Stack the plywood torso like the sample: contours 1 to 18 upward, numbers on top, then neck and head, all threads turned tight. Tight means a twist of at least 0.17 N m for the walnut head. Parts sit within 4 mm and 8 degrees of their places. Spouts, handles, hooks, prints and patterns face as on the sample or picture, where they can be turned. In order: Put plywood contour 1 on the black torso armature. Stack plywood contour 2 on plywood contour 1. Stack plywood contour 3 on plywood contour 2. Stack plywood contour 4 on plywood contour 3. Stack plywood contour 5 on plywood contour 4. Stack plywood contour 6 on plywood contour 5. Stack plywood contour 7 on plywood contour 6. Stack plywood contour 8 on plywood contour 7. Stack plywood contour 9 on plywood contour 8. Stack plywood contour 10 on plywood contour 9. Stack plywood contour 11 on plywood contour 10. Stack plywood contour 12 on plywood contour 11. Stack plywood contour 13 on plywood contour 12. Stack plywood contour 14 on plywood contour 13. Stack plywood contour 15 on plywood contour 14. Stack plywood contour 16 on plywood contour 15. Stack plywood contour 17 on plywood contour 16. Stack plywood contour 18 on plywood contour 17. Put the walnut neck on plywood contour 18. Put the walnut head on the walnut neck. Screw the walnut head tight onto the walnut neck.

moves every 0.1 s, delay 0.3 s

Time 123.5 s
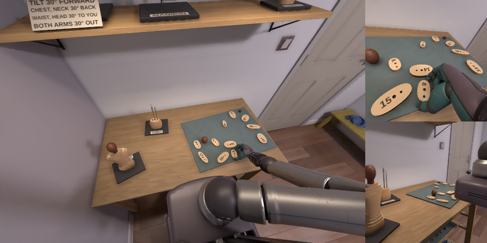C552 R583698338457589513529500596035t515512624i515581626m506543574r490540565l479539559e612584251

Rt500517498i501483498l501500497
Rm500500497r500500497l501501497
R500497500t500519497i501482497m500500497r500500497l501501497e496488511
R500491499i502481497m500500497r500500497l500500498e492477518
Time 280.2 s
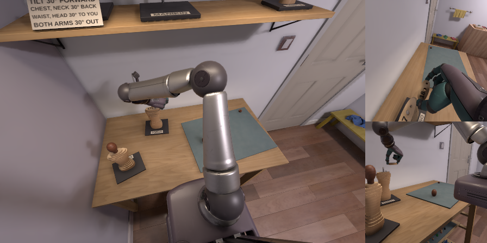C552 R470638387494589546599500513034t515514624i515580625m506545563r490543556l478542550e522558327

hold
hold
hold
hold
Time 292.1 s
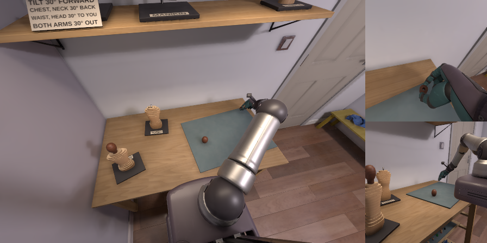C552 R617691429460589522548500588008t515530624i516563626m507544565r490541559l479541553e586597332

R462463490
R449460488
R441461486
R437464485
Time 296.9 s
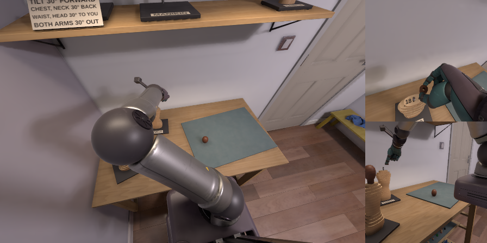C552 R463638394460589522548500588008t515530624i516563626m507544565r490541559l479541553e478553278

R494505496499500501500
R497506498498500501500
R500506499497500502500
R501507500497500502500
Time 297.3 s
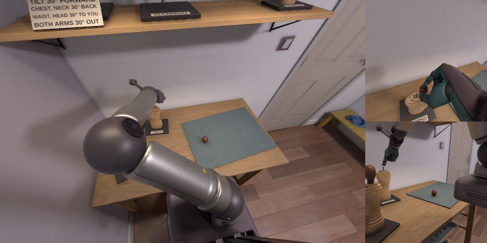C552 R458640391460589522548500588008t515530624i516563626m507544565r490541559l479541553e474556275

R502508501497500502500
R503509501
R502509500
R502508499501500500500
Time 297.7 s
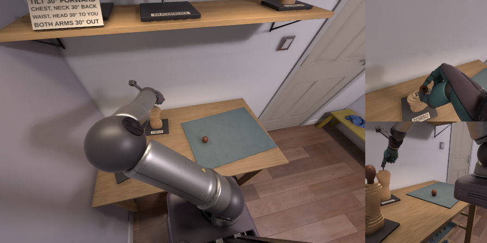C552 R457642391459589520548503587008t515530624i516563626m507544565r490541559l479541553e475556277

R501507498503500499500t501505499i500495499
R500506498504500498500t500502500i500499500
R500505498504500498500t500499500i500501500
Rt500497500i500503500
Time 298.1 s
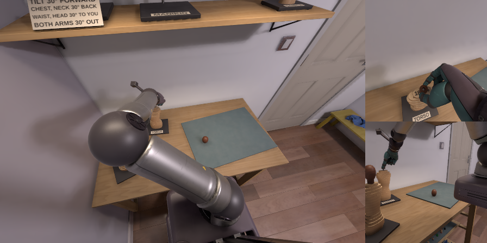C552 R457645391458589519548504587008t515530624i516562626m507544565r490541559l479541553e475556279

Rt500495500i500505500
Rt500485500i500515500m500500502r500500502l500500502
Rt500488500i500513500l500500503
Rm500500506l500498505
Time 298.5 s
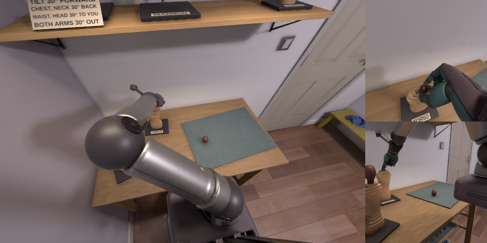C552 R457647391460589522548500588010t515529625i515564626m507544565r490541559l479541553e473558278

Ri500502500m500500506r500500502l501498503
Rm500500506l501499503
R501499499r500500502
R502498498t500499500i500501499r499500502
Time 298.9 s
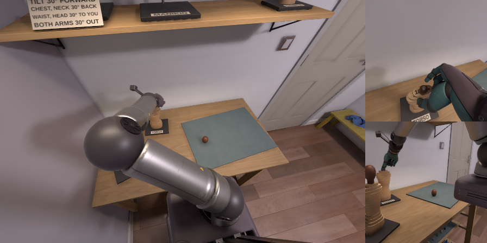C552 R457647391460589522548500588030t515516625i515578626m507544568r490541561l478540556e473558278

R509495495500499499500t500499500l500500501
R518492491500496499500r500500502
R532491487499490497500
R541491484499484496500
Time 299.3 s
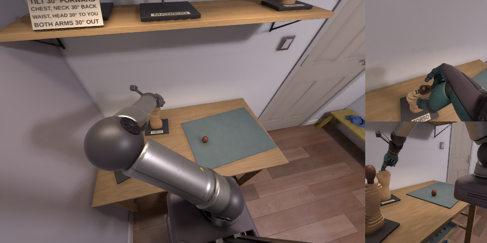C552 R457647391460589522548500588031t515515624i515578625m507544574r490541563l479539559e473557277

R544494484499481495500r500499501
R541497485500480495500
R535499487500480495500r500499501
R530500490500482496500
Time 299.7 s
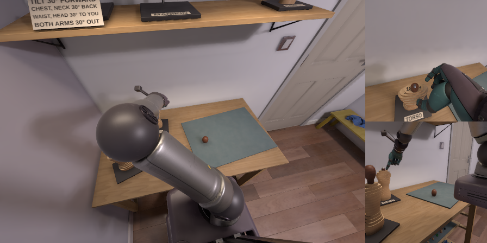C552 R467645387461591517538499592032t515514624i515579625m507544574r490541565l479539560e491545282

R526500491501484496500
R524502492501485496500
R523503493501485496500
R523504494500485496500
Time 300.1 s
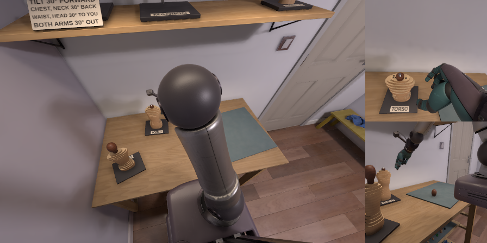C552 R477645383463592509520498598032t515514624i515579625m507544574r490540566l479539560e509538289

R523504494500484497500
R525504493501483496500
R526505493501482496500
R528507493501480496500
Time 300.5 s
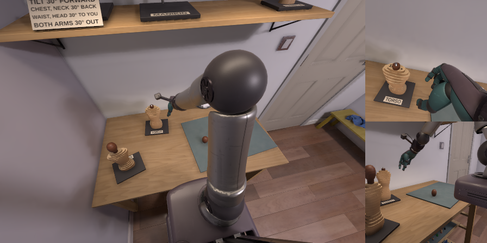C552 R484647381467594504504497600032t515514624i515579625m507544574r490540566l479539560e526536294

R530508493501478496500e560513511
R532509493502477495500e559516509
R532509492503476495500
R532510492503476495500
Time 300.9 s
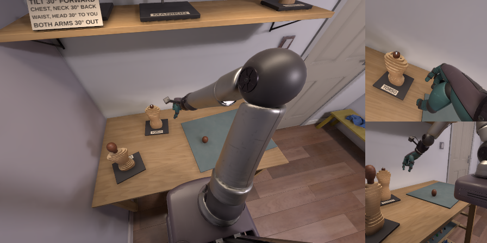C552 R492649378471596498484497599032t515514624i515579625m507544574r490540566l479539560e543538298

R532510492503476495500
R532511492503476495500
R532511491503476495500
R532512491504476495500
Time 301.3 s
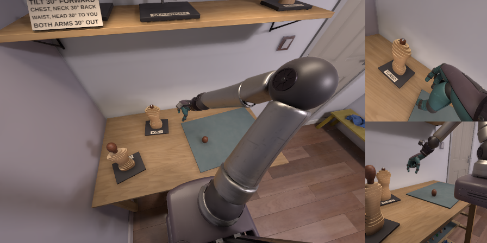C552 R502652376478597494459496591032t515514624i515579625m507544574r490540566l479539560e561543301

R533513490504476495500
R533514490504476495500
R534515490504476495500
R534516490504476495500
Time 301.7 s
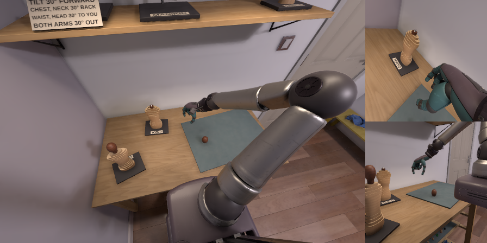C552 R513657373486599493433496575032t515514624i515579625m507544574r490540566l479539560e579552300

R536518490504476496500
R537521489504476496500
R538525489505477496500
R534529490504479496500
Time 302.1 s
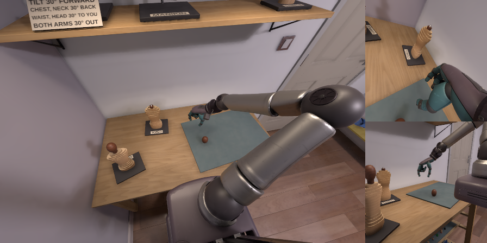C552 R524662371494600495416498554032t515514624i515579625m507544574r490540566l479539560e589560299

R527531491504483497500
R518527493502488498500
R510521496
R504512498
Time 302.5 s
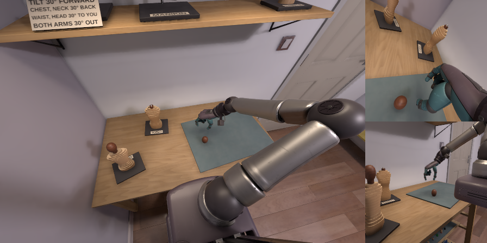C552 R536670368499600499405499532032t515514624i515579625m507544574r490540566l479539560e598569299

R501506499
hold
hold
hold
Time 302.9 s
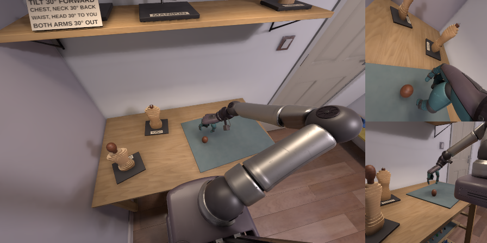C552 R540676367500600500403500524032t515514624i515579625m507544574r490540566l479539560e600573300

hold
hold
hold
R498499499
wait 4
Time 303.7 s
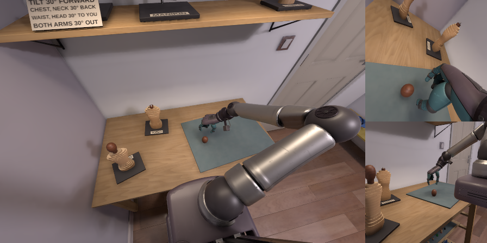C552 R540677367500600500403500524032t515514624i515579625m507544574r490540566l479539560e600573300

R500509493
R501518488
R500525484
R499527484
R497528486
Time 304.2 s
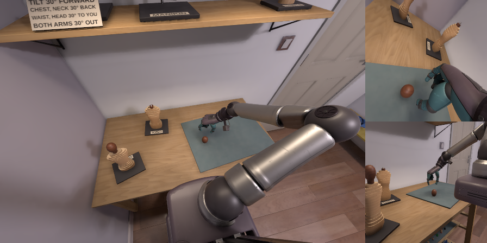C552 R539677367500600500403500524032t515514624i515579625m507544574r490540566l479539560e600574300

R498527490t500506500i500495500
R498524494t500512500i500489500
R499519497t500501500i500497501
R499512498t500506499i500495500m500500499r500500499l500500499
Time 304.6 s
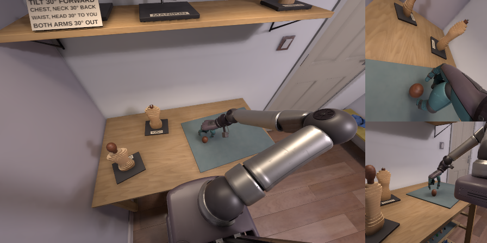C552 R539686362500600500403500524032t515514624i515579625m507544574r490540566l479539560e602578301

Rt501512497i501489497m500500497r500500497l500500497
R500502499t502522495i502479495l501500497
Rm500500497r500500497
Rm500500497r500500497l501501497
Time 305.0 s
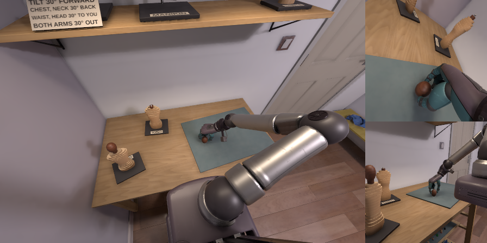C552 R539693361500600500403500524022t515521624i515572626m507544573r490540565l479539559e603582304

Rm500500497
R500496500m500500497r500500497
R500491500m500500497r500500497l500500498
R499482499
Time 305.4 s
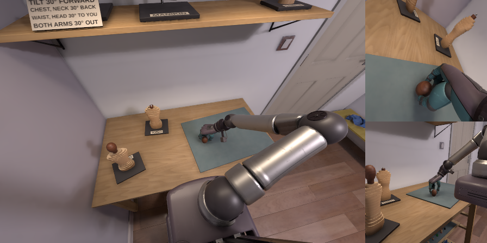C552 R539693361500600500403500524019t515523624i515571625m507544569r490540561l479540555e603582304

R499476499i503481495m500500497r500501498l500500498
R500479498
hold
R500494499t501519495m500501498r499501499l500501499
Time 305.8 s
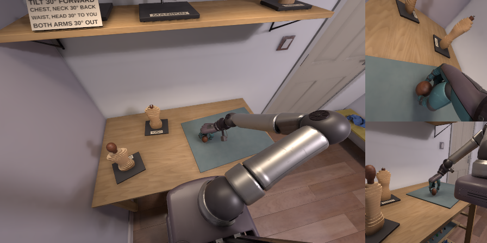C552 R539689361500600500403500524019t515523624i515571625m507544565r491540558l479540553e603579302

hold
hold
Rr500501499l500501499
R499498499
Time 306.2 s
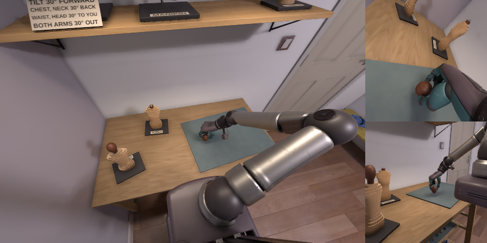C552 R539686361500600500403500524019t515523624i516571625m507544563r490541557l479541552e602577301

R496491500
R491482502500498500500
R480469505501494500500
R468459509501490500500
R457455511500486500500
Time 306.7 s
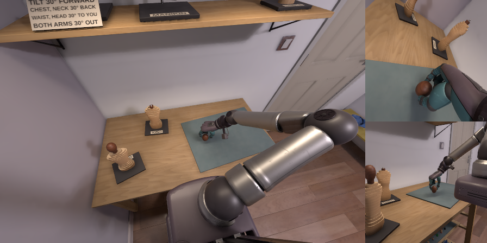C552 R539685361500600500403500524019t515523624i516571625m507545563r490542556l478542551e602577300

R450455513500483500500
R445458514500480500500
R443461515500478501500
R441463515500477501500
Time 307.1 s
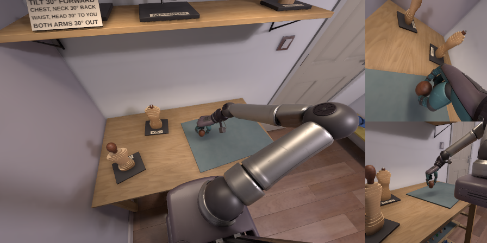C552 R529672364500600500401500513019t515523624i516571625m507545563r490542556l478542551e595570304

R441464515500476501500
R440465515500476501500
R440465515500476501500
R440466515500476501500
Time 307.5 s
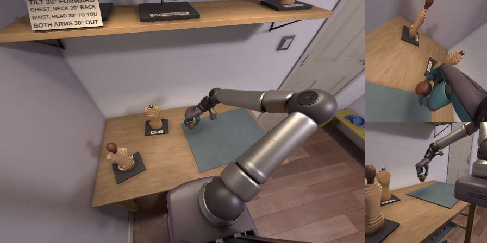C552 R513661368500600500400500493019t515523624i516571625m507545563r490542556l478542551e588569312

R440466516500476500500
R440467516500476500500
R440467516500477500500
R439469516500478501500
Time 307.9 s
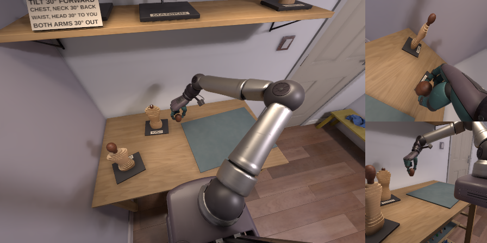C552 R494650373499600500406499466019t515523624i516571625m507545563r490542556l478542551e576571325

R438470516500479501500
R437474517500480501500
R438479517500483500500t503519495r500501500
R447488517501487500500
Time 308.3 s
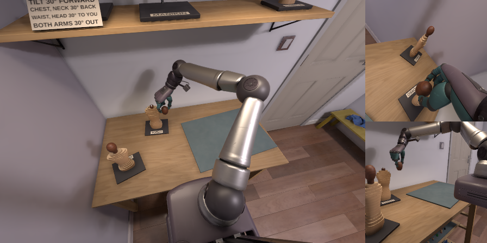C552 R473639380499600499419498441019t515523624i516571625m507545563r490542556l478542551e553576339

R459495516501492500500
R476499512
R489501508
R498501504500499500500
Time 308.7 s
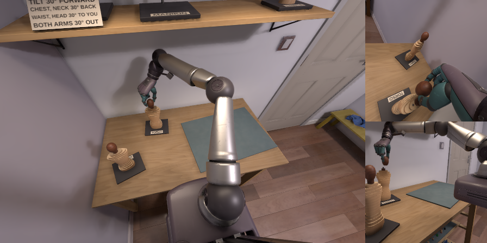C552 R454633385498600499432498427019t516523624i516571625m507545563r490543556l478542551e529584345

hold
R501499500
hold
hold
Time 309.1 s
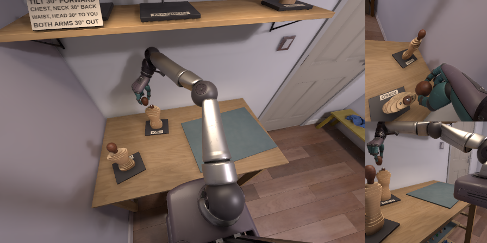C552 R449633388498600499433498425019t516523624i516571625m507545563r490543556l478542551e524587345

hold
hold
hold
R502499499
R503499499
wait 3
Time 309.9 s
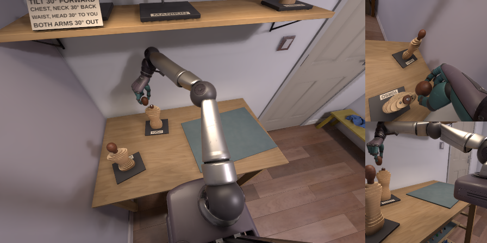C552 R449633388498600499434498425019t516523624i516571625m507545563r490543556l478542551e523587345

R507499501
R512500504
R517501506500499501500
R519503507
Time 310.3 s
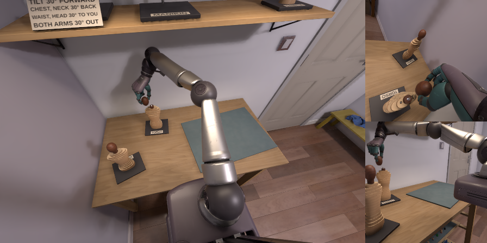C552 R450633389498600499434498425019t516523624i516571625m507545563r490543556l478542551e524587345

R516505506
R511506504
R507506501
R504506500
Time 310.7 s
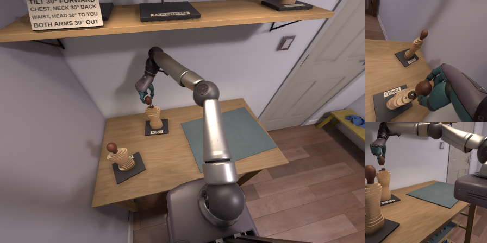C552 R454634391498600499434498425019t516523624i516571625m507545563r490543556l478542551e526587346

R502505499
R501505499
R501504499
R501503499
